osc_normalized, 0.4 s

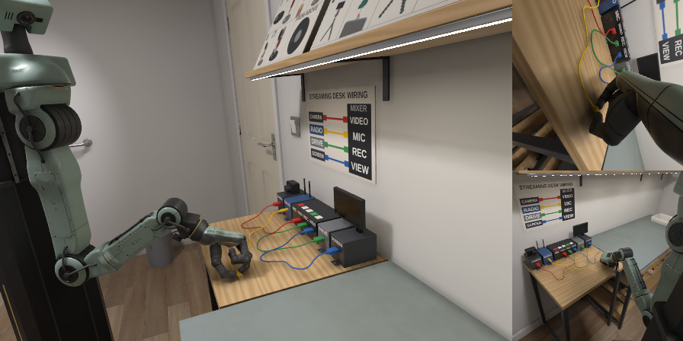R 505 166 5, 46 -24 -86, 52 86 4, 0, tips 22 41 128, 25 67 130, 8 53 78, -13 50 69. Base. Camera 939 -498 504, -45 86 -24, 89 44 -10

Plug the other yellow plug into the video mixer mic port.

[-0.032, 0.103, 0.018, 0.007, -0.007, 0.616, 1.00, 0.002, 0.013, -0.002, 0.000, -0.010, 0.000, 0.000, 0.006, -0.011, 0.000, 0.005, -0.009, 0.000, 0.000, 0.000]
